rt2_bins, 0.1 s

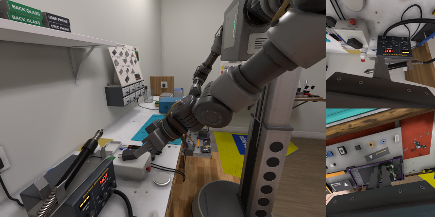R 232 -179 44, 0 0 -100, -7 -100 0, 8. L 474 462 259, 75 -6 -66, 19 97 13, 0. Base. Camera 329 843 528, 16 -94 -30, -99 -16 -3

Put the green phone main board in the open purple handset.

0 128 128 126 128 128 128 243 128 128 128 128 128 128 254 128 128 128
